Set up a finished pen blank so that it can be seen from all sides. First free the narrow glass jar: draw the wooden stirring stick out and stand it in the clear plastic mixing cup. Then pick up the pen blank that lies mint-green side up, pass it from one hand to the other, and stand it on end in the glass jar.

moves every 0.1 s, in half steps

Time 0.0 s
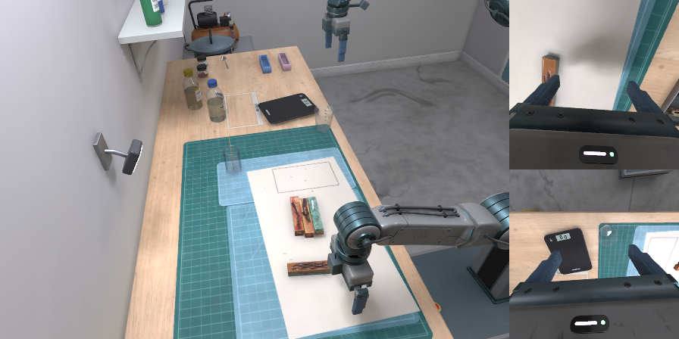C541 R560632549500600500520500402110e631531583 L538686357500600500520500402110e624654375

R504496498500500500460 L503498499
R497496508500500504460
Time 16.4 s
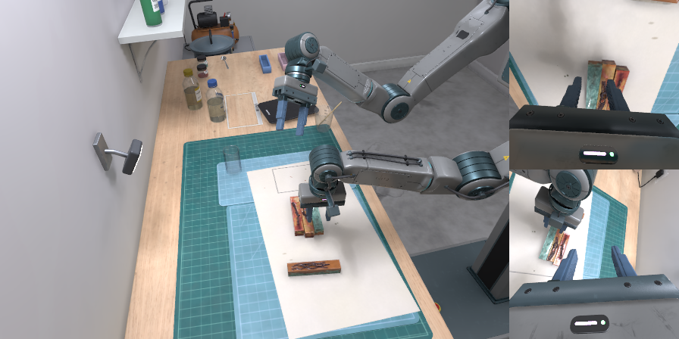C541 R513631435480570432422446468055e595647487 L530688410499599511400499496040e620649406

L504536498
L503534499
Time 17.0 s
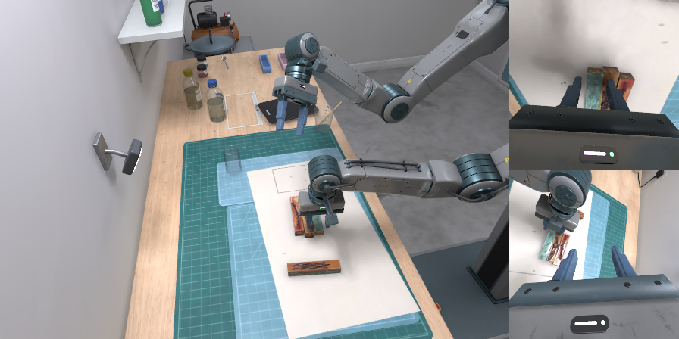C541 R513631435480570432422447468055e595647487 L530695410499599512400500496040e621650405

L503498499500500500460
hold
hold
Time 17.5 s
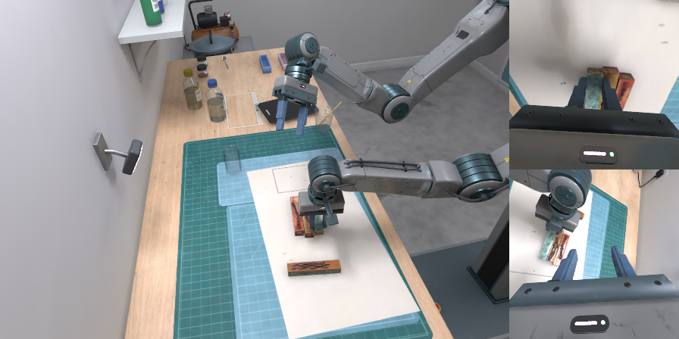C541 R512631435480570432422447468055e595647487 L530695410499599512400500496025e621650405

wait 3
L507482500
L508462498
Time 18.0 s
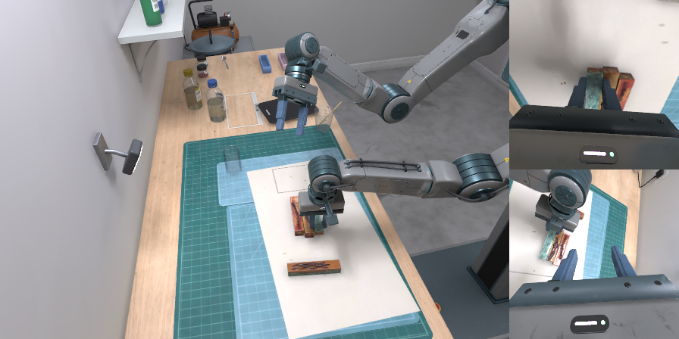C541 R512631435480570432422447468055e595647487 L530695410500599512400500496025e621650405

L507432500
L501408498502500504500
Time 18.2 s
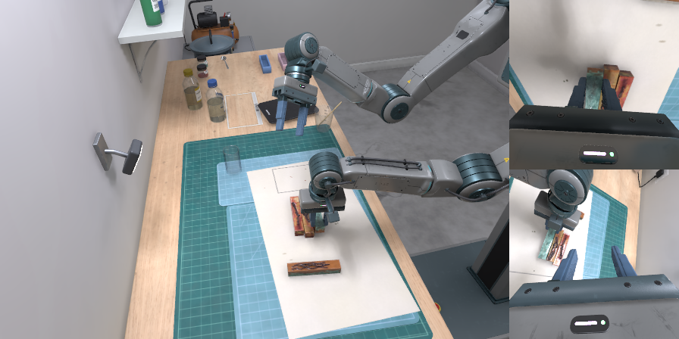C541 R512631435480570432422447468055e595647487 L531691410499599511400500496025e621650406

L490390493504496512500
L480384487508492524500
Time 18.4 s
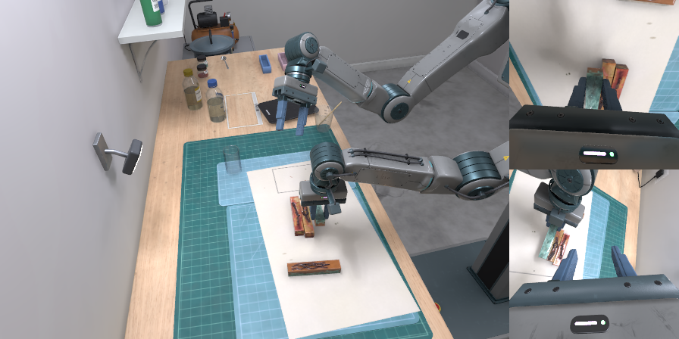C541 R512631435480570432422447468055e595647487 L530683410498599512400498496025e620649406

L469386482510488533500
L464394479512484541500
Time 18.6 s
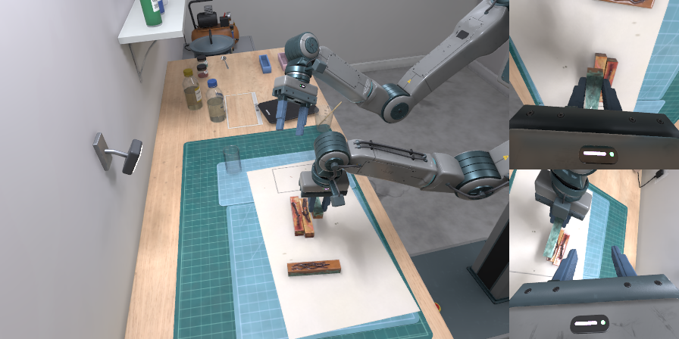C541 R512631435480570432422447468055e595647487 L528674409489598514401490493025e620649405

L463402476512484544500
L465410477512482544500
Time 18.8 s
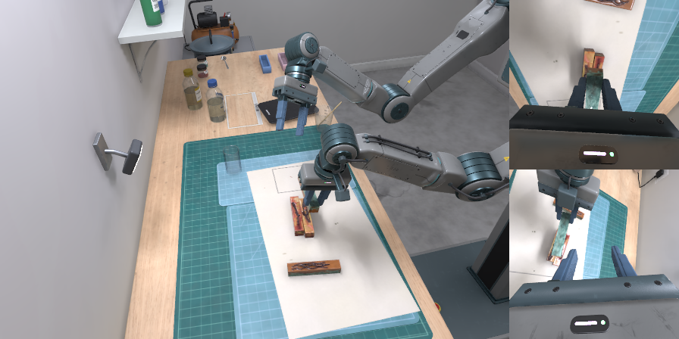C541 R512631435480570432422447468055e595647488 L524666407477596517403479488025e620649405

L467414477512482544500
L472418477513482542500
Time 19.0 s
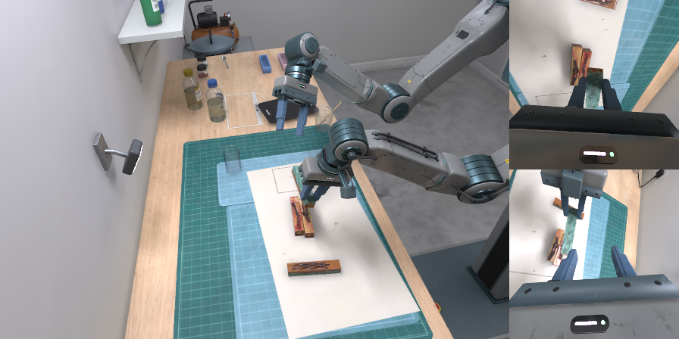C541 R512631435480570432422447468055e595647488 L521660405465592518407468482025e621651404

L475424479512482541500
L479430481511484538500
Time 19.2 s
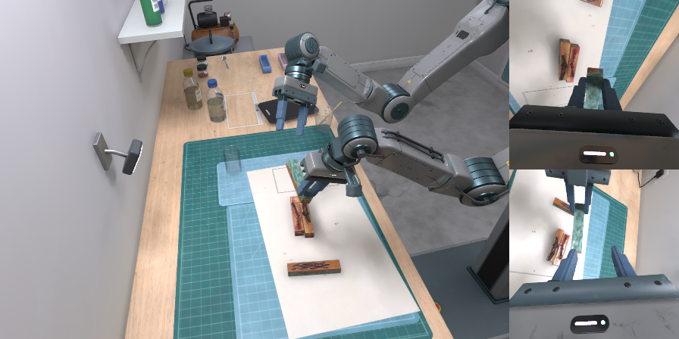C541 R512631435480570432422447468055e595647488 L519654404454587520412459477025e622652403

L484442485510486533500
L489454488507490526500
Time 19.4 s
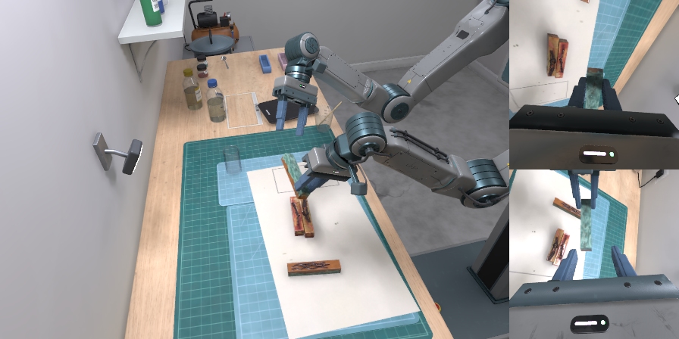C541 R512631435480570432422447468055e595647487 L517649402445581520417451472025e623653403

L495470492
L499482494503496509500
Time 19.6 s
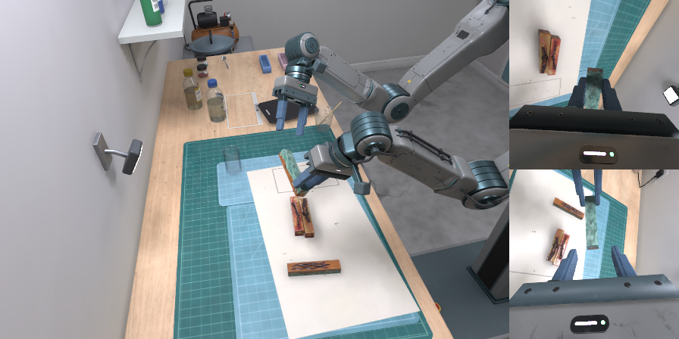C541 R513631435480570432422447468055e595647487 L517646402441578520421447469025e624654402

hold
hold
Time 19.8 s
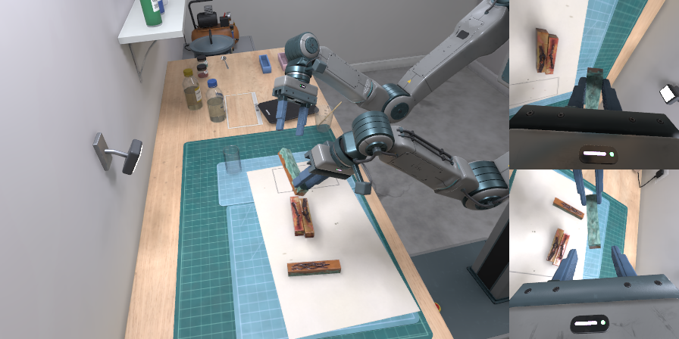C541 R512631435480570432422447468055e595647487 L516646401439577520422446468025e624654402

hold
R498512484
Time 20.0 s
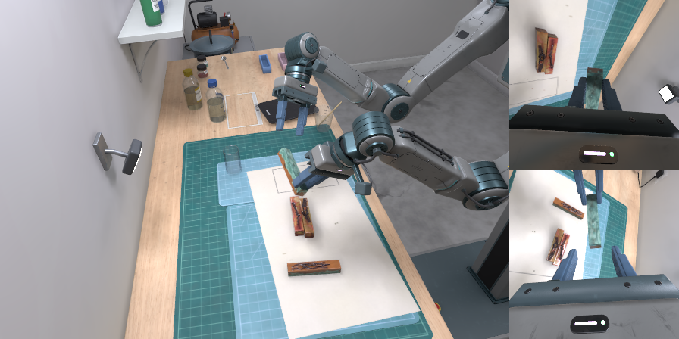C541 R512631435480570432422447468055e595647487 L516646401439577520422446468025e624654402

R493528467
R487548446502498501500
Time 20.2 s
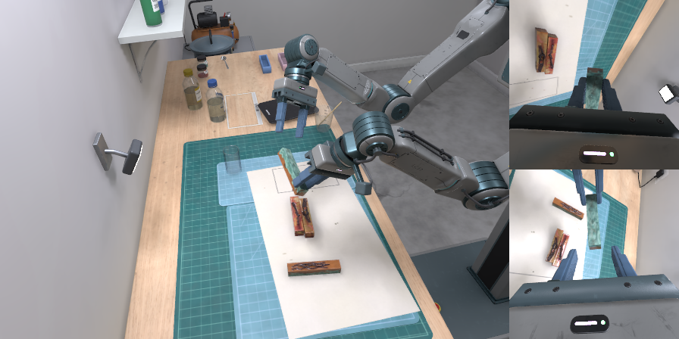C541 R512633433480570432422446468055e595647486 L516645401439577520422446468025e624654402

R486558436
R487556439
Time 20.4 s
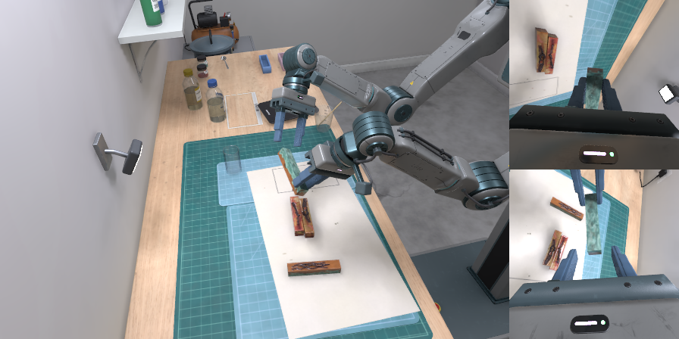C541 R510637428480570432422447468055e596647483 L516646401439577520422446468025e624654402

R489548450
R495530468
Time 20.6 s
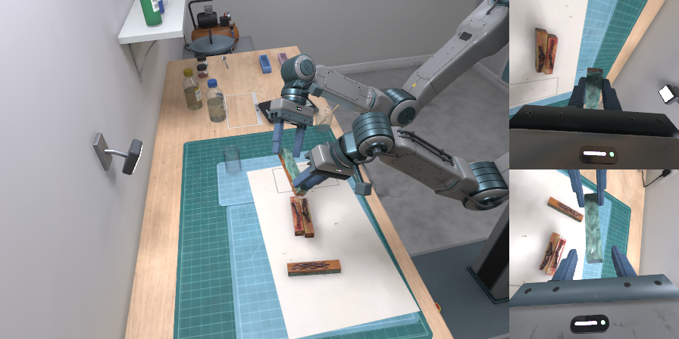C541 R509642424480571432422447467055e597647480 L516646401439577520422446468025e624654402

hold
L503496502
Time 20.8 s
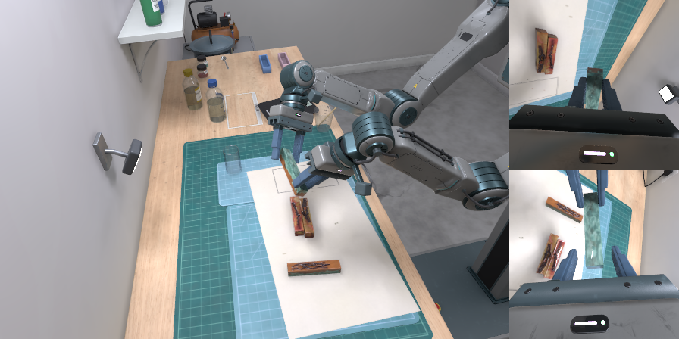C541 R509644422480571432422447467055e598647479 L516646401439577520422446468025e624654402

R503498499500500500460
R503496499500500500460
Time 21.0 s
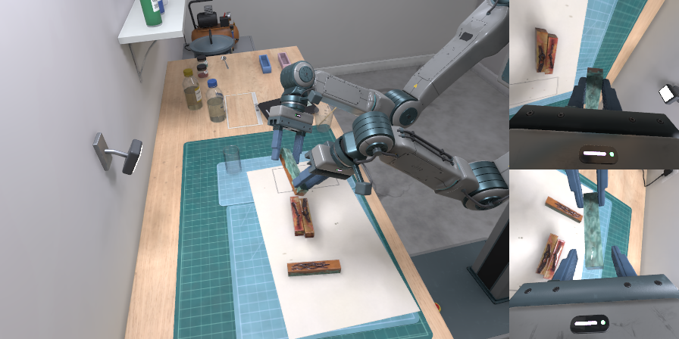C541 R509644422480571432422446467055e598647479 L516646401439577520422446468025e624654402

R503496499500500500460
hold
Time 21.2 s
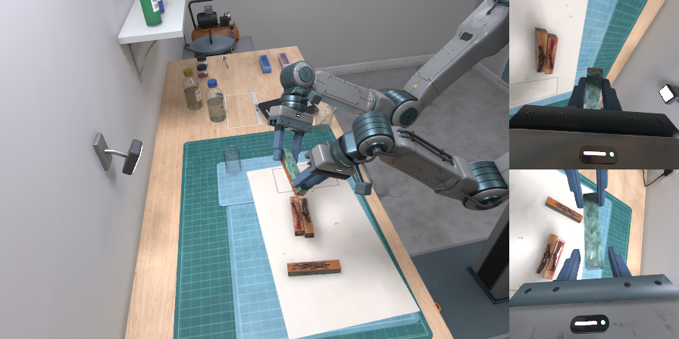C541 R509644422480571432422447467034e598647479 L516646401439577520422446468025e624654402

R504496500500500500466
hold
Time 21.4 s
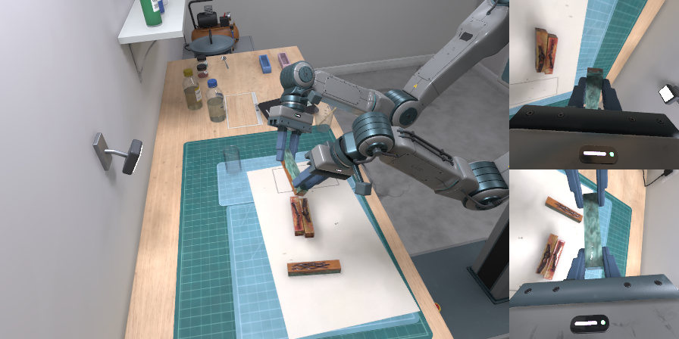C541 R509644422480571432422447467025e598647479 L516646401439577520422446468025e624654402

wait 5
R503496502
hold
hold
L503496499500500500525
hold
hold
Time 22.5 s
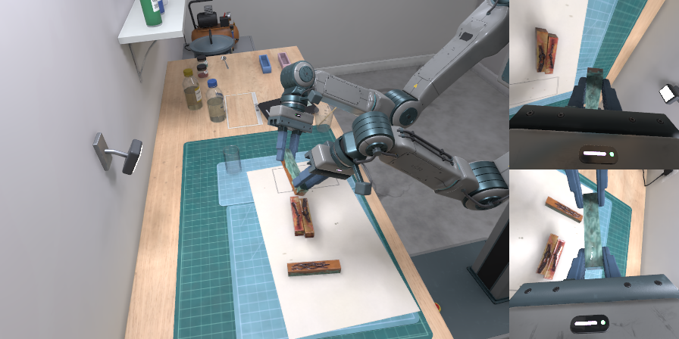C541 R509644422480571432422447468025e598647479 L516646401439577520422446468025e624654402

hold
hold
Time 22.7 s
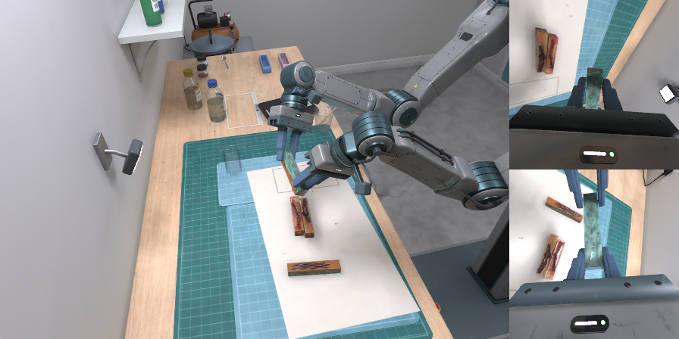C541 R509644422480571432422447467025e598647479 L516646401439577520422446468037e624654402

hold
hold
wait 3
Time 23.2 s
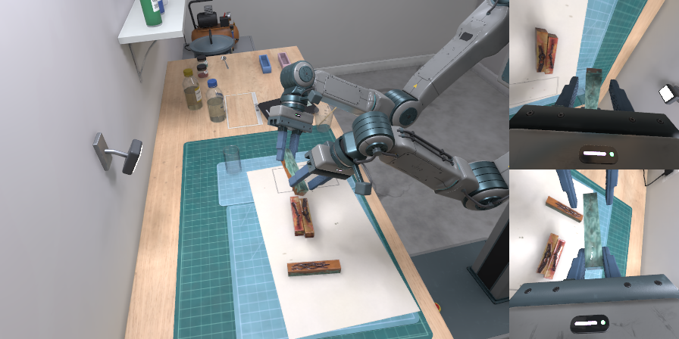C541 R509644422480571432422447467025e598647479 L516646401439577520422446468050e624654402

hold
hold
L503498502
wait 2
L517482496499500502540
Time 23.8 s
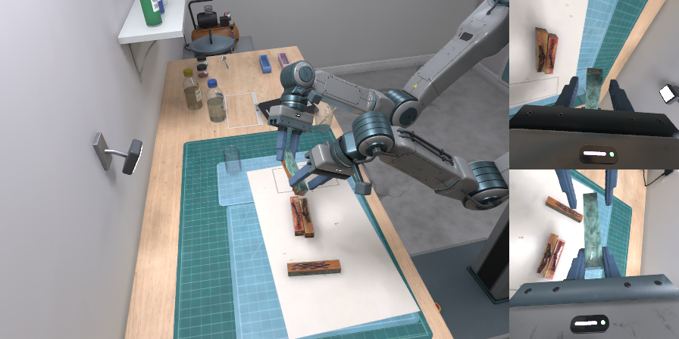C541 R509644422480571432422447467025e598647479 L516646401439577520422446468050e624654402

R502496501 L531464489500500500540
R496498509505498503500 L551446469500500500540
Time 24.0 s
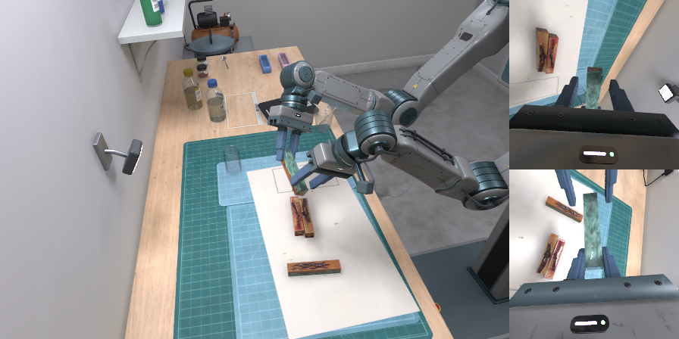C541 R509644422480571432422447467025e598647479 L518644401439577520422446468050e624654402

R489498521512496508500 L568436446500500500540
R478498538522492514500 L576438423500500500540
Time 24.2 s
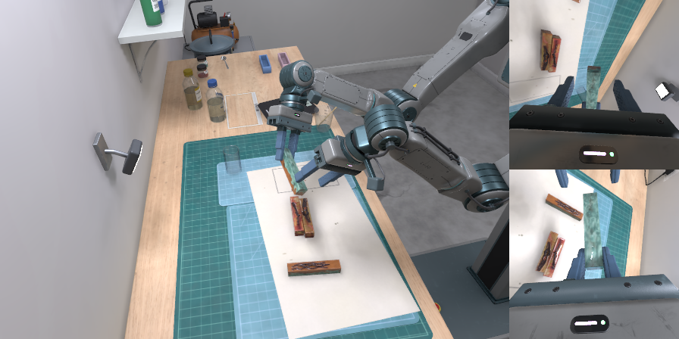C541 R508644423480572434423446465025e597646479 L522639398439577520422446468075e624655400

R467500550529488518500 L577448410500500500535
R459500559535486520500 L567462415
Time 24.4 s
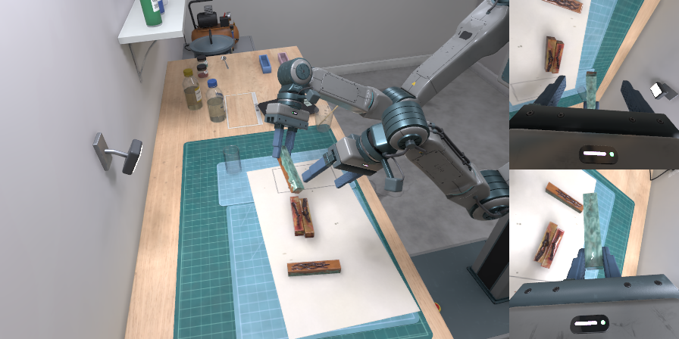C541 R505645427478576438426446460025e596645480 L528635391439577520422446468100e625656394

R455502566538486522500 L552472431
R453500569540486523500 L532482458
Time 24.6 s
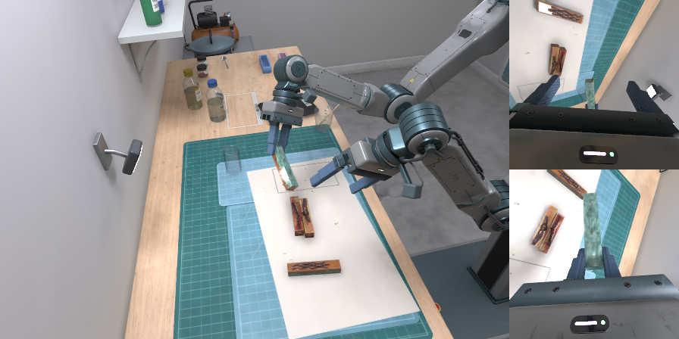C541 R502645431476580445431446451025e593642481 L533633384439577520422446468110e626657387

R452500574540486523500 L517488480
R452498574540486523500
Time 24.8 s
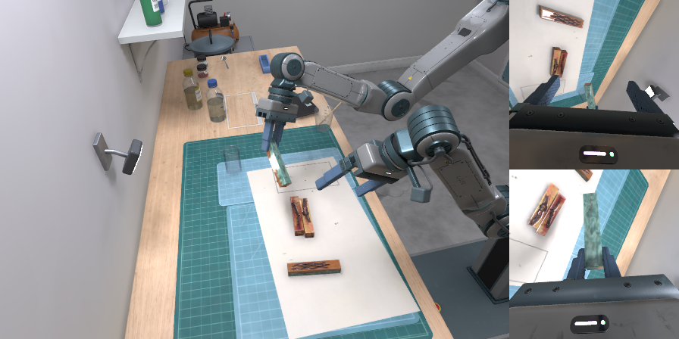C541 R498645437473584453437448443025e592640482 L534632382439577520422446468110e626657384

R452500574540486523500
R451498573540484526500
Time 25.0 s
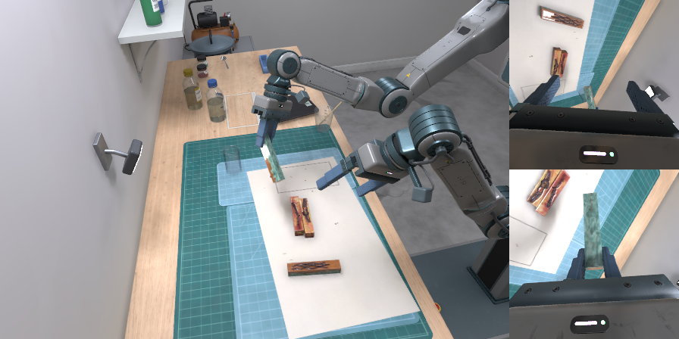C541 R494646443469587462442451435025e590638483 L535631382439577520422446468110e626657384

R450498570541484524500
R450498570541484524500
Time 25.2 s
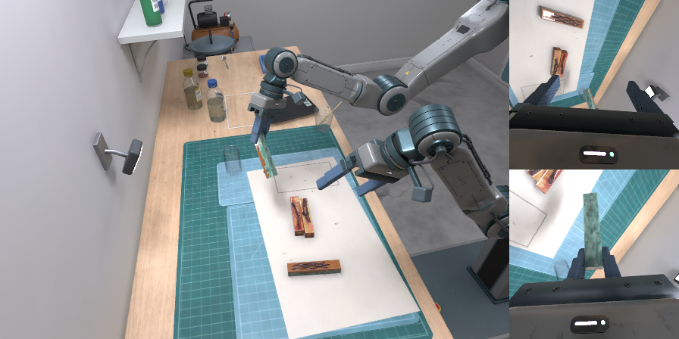C541 R490646449465589470449455427025e589636484 L535631382439577520422446468110e626657384

R451496568540486523500
R452496571540486523500
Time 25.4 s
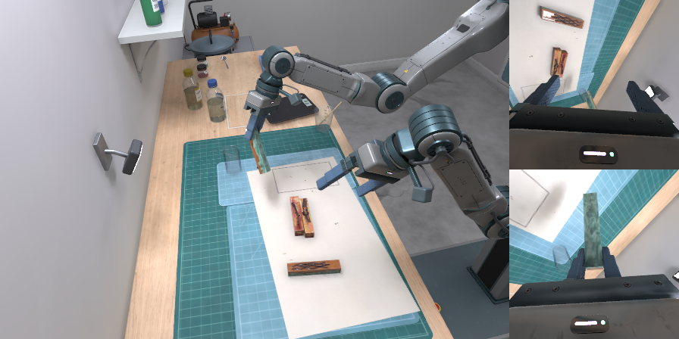C541 R485646454460589479454461420025e588635484 L535631382439577520422446468110e626657384

R452496571540486523500
R452494571540484523500
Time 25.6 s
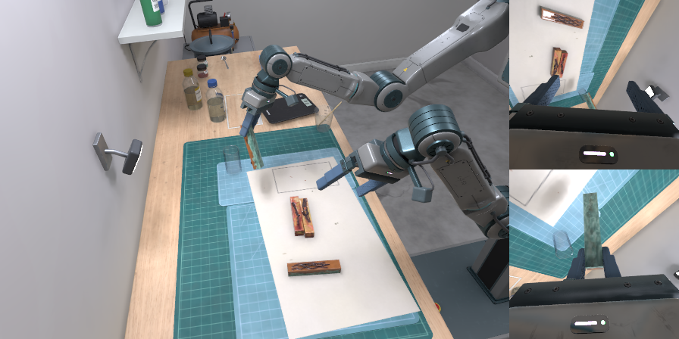C541 R482646459456589487460467415025e587634485 L535631382439577520422446468110e626657384

R450492570539484525500
R451492568540484526500
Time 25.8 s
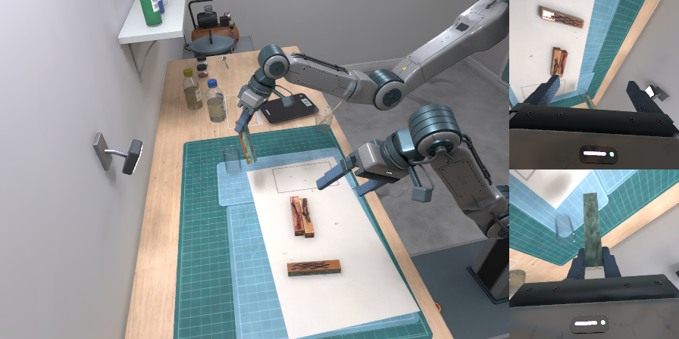C541 R477646465451587494466474410025e587634486 L534631382439577520422446468110e626657384

R451492568540486526500
R452494567540486523500
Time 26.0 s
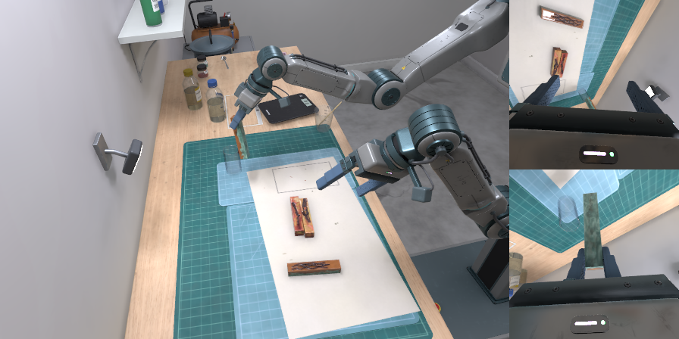C541 R473646470445583501471482406025e586634487 L534631382439577520422446468110e626657384

R456494564536488521500
R463492554531488518500
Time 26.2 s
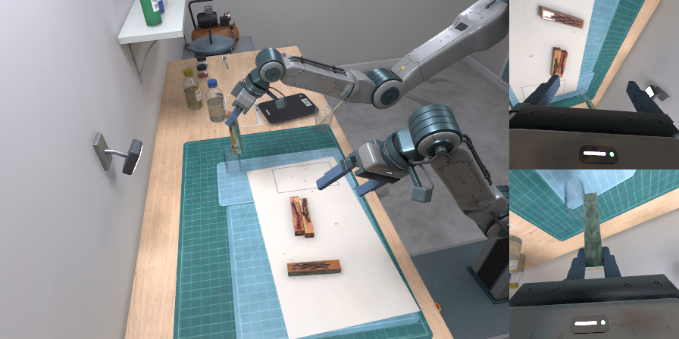C541 R469646476440579508475491404025e586634489 L535631382439577520422446468110e626657384

R473492542524492515500
R485494524515494510500
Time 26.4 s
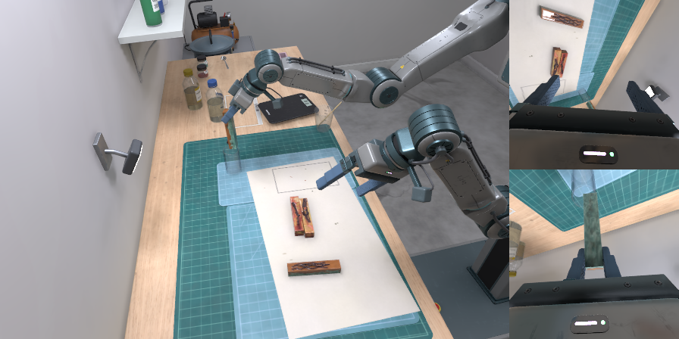C541 R466646480436576512478497402025e586634490 L534631382439577520422446468110e626657384

R495494511
hold
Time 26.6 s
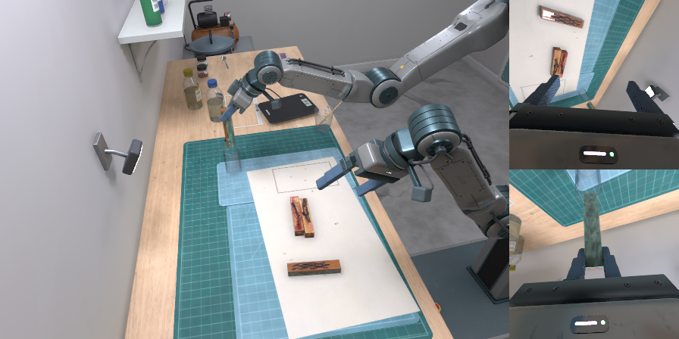C541 R465646481434574514480500402025e586634490 L534631382439577520422446468110e626657384

hold
hold
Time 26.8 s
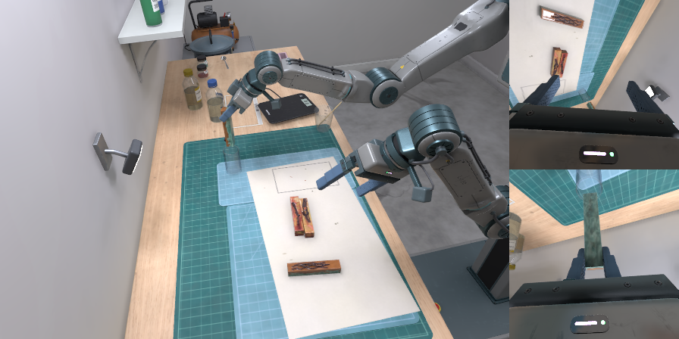C541 R465645481434574514480500402025e586634490 L535631382439577520422446468110e626657384

R502512501
R501530503501500503500
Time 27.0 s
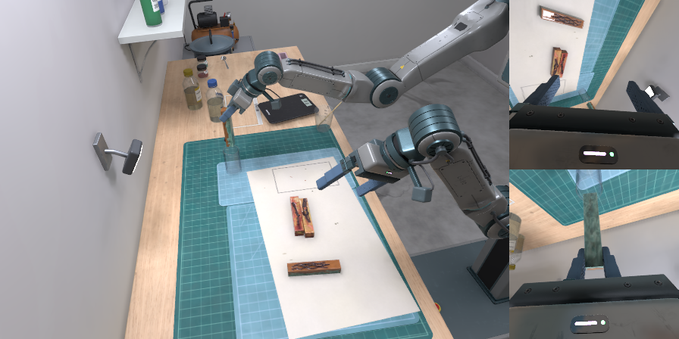C541 R465646481434574514480500402025e586634490 L535631382439577520422446468110e626657384

R502556504
R502572504
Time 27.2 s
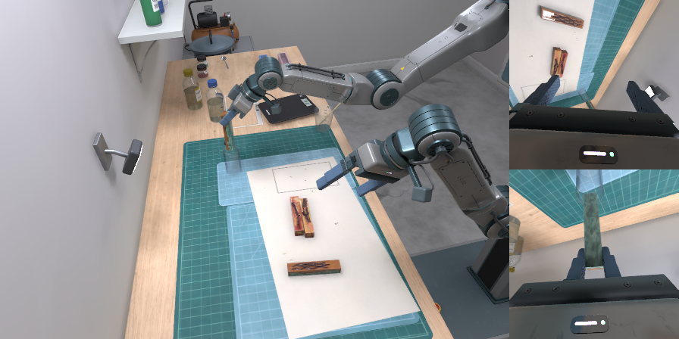C541 R465651481434573514480500402025e587636490 L535631382439577520422446468110e626657384

R503584502
R503588499
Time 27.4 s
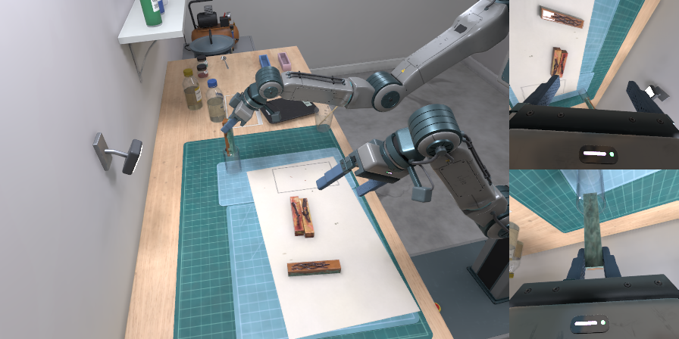C541 R465658482433573514480500402025e588638491 L534631382439577520422446468110e626657384

R504586500
R504578500
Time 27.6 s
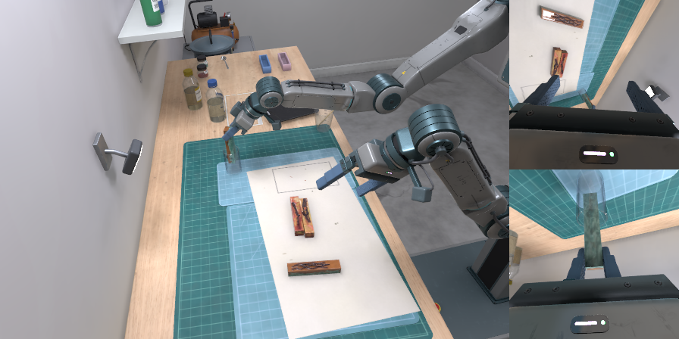C541 R465665481433573514480500402025e589640491 L534631382439577520422446468110e626657384

R504562500
R504546500502500501535
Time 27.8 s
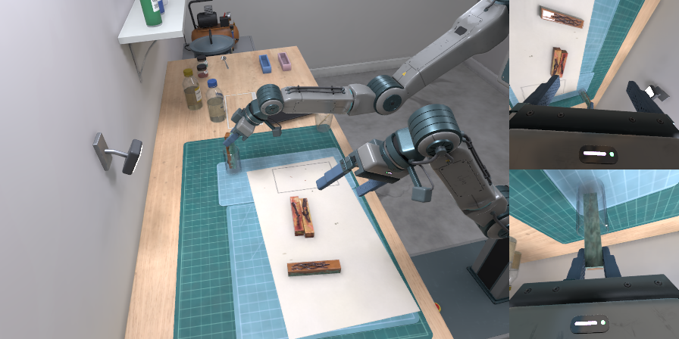C541 R465671482433573514480500402025e590641491 L534631382439577520422446468110e626657384

R504528500
hold
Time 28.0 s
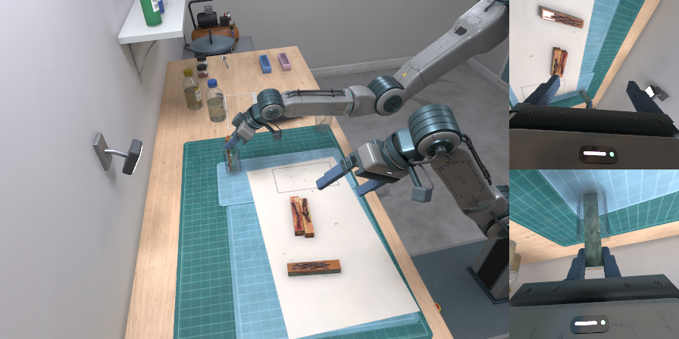C541 R465673482433573514480501402025e591642491 L534631382439577520422446468110e626657384

hold
hold
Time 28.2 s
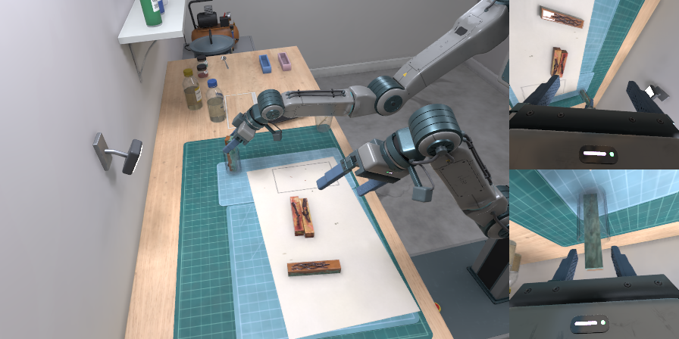C541 R465673482433573515480501402060e591642491 L535631382439577520422446468110e626657384

hold
R503496499
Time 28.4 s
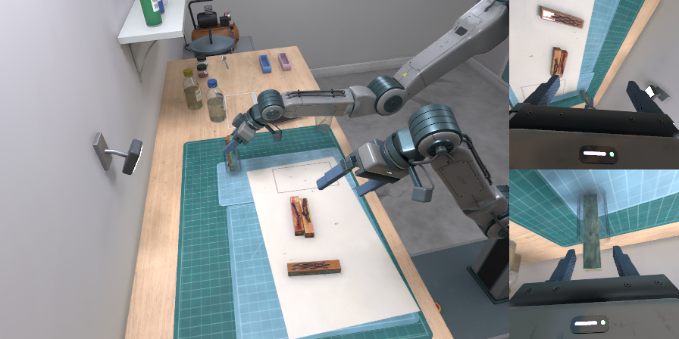C541 R465673482433573515480501402060e591642491 L535631382439577520422446468110e626657384

hold
hold
hold
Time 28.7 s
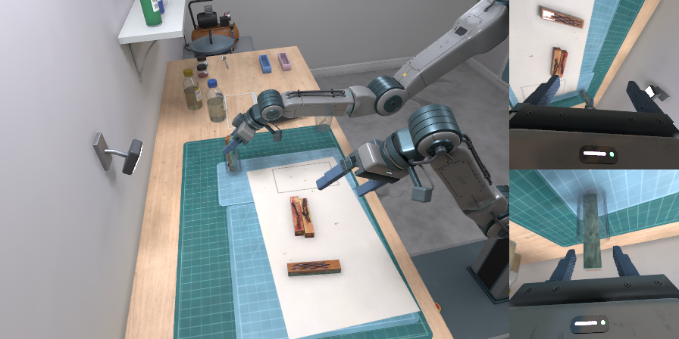C541 R465673481433573514480501402060e591642491 L535631382439577520422446468110e626657384

hold
R516482498500500500540
R530466493500500500540
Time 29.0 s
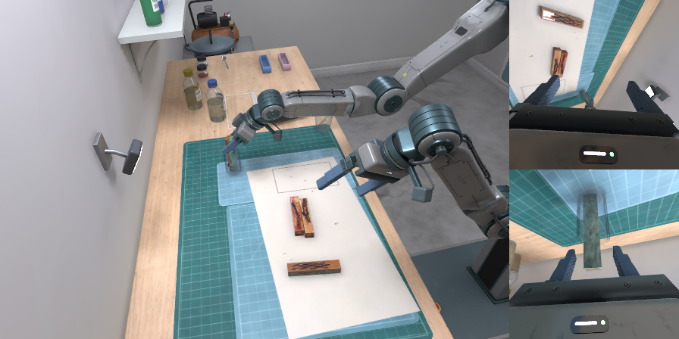C541 R465673481433573514480501402060e591642491 L535631382439577520422446468110e626657384

R552442486500500500540
R571426475500500500540
